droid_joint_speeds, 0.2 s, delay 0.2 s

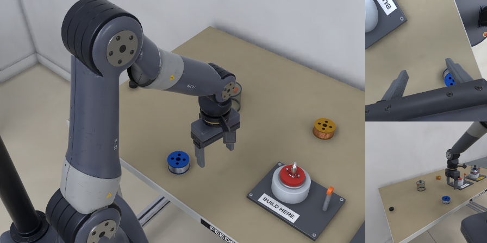R joints -18 23 105 -1 51 99, 407 109 84, 2 0 -100, -99 -16 -1, 80. Torso joints 516. Base. Camera 49 -527 891, 29 66 -69, 90 -43 -4

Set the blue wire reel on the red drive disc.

[-0.48, -0.08, 0.20, 0.03, -0.13, 0.46, 0.27, 0.000, 0.000, 0.000, 0.00]
